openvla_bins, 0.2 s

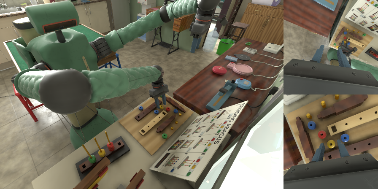R 122 63 843, 21 88 43, -81 40 -42, 41. L 268 -234 683, 0 71 70, -58 57 -58, 44. Camera 675, 0 -71 -70

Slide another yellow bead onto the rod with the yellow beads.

127 134 133 128 128 128 96 128 128 128 128 128 128 102
